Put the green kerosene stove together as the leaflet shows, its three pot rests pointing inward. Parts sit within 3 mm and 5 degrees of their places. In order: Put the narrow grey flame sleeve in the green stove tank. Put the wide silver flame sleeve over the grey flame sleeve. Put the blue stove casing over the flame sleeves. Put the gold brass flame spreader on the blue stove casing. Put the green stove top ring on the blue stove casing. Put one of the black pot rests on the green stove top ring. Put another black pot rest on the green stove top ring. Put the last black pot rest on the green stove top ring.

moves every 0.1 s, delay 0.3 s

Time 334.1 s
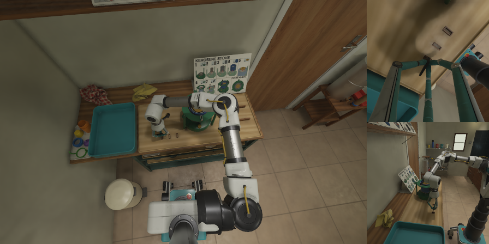C564 R459747350500600500506500400001t500491699i505504699m496504698e541642339

R532472504502519505500e545478495
R535466504502519507500e551473491
R535462504502520508500e553474488
R533462504501521508500
R530462504501521508500
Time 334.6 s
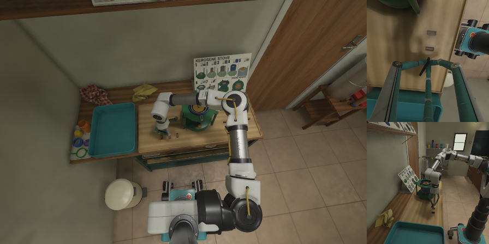C564 R469739352495600503467501406001t500491699i505504699m496504698e555634337

R529464504500521508500
R528465504500520508500
R528466504499521508500
R529467503499520509500
R530468503499521509500
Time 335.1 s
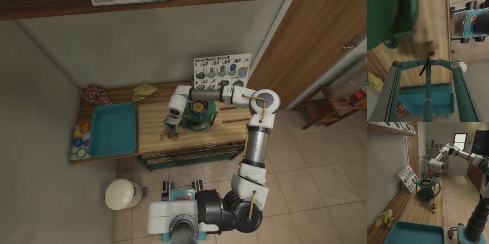C564 R480724354485599507441497419001t500491699i505504699m496504698e572627332

R532470504498520509500
R533472504498520509500
R535475505497520510500
R538477505497520510500e547506466
R541481506496520510500e547510464
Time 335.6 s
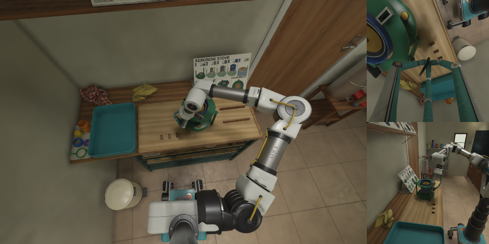C564 R494709357473596513419485443001t500491699i505504699m496504698e596623319

R544484507496520510500e546514462
R547490507496519510500e545522461
R548494507496518510500e542524460
R545499507496515509500e535522463
R537501506496512507500e527520470
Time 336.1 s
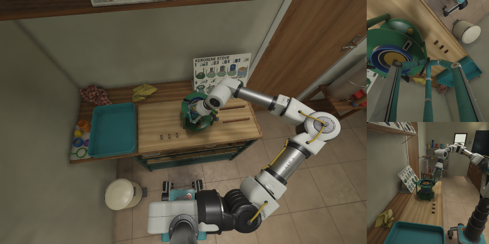C564 R512702361463591517410469471001t500491699i505504699m496504698e615628304

R523502504498507504500
hold
R501499499500501500500
hold
hold
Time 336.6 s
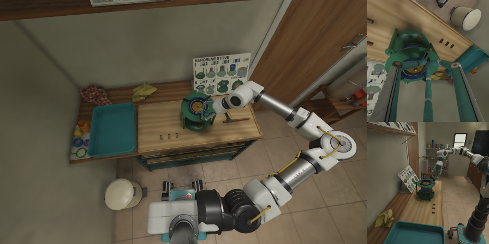C564 R525702364457588520410459487001t500491699i505504699m496504698e625635293

hold
R499499499
hold
hold
Ri483487491m516487491
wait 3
R499504499500501500500
R499508499499502501500
R499510499
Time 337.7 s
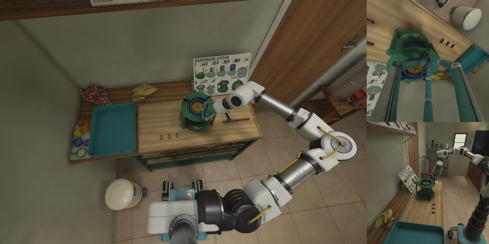C564 R526702364457588520410459488001t500491699i505504699m496504698e625635293

R498508499500501500500
R496504498501500494500
R494500497502500487500
R492498496503500482500
R491498495503500479500
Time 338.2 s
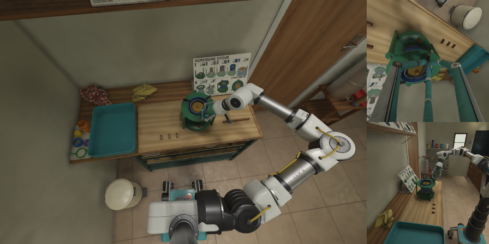C564 R525706364458589520409459490001t500491699i505504699m496504698e625636294

R490498496501500478500e462464528
R489499498497500477500
R489500502492499479500
R490502505488499483500
R493502506487499489500
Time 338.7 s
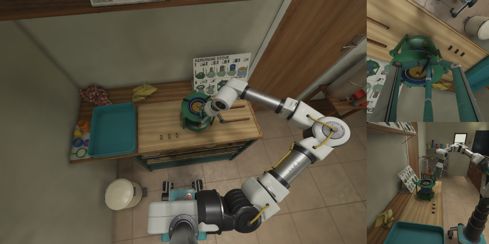C564 R524706363486597522401488489001t500491699i505504699m496504698e611621305

R496502506488500494500
hold
R499500501497500499500
hold
hold
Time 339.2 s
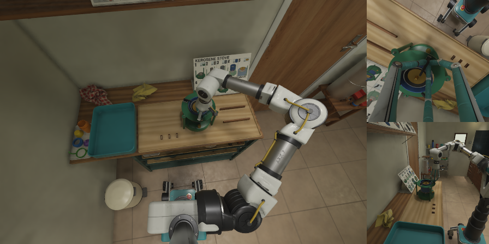C564 R523707364502600506401503488001t500491699i505504699m496504698e598617315

hold
Rm515486492
hold
R498498498
hold
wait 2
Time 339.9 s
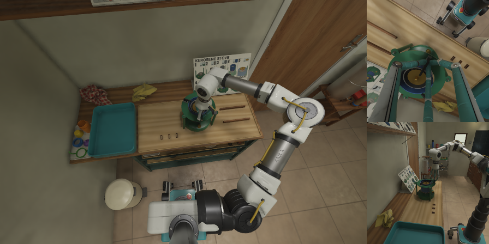C564 R523708364503600504401503488001t500491699i505504698m496504698e596618316

R498500499
R498502500
R498503500
R498502499t500513495i487490494m511490494
Rt500505498i496497498m504496498
Rt500499500i501500500m499500500
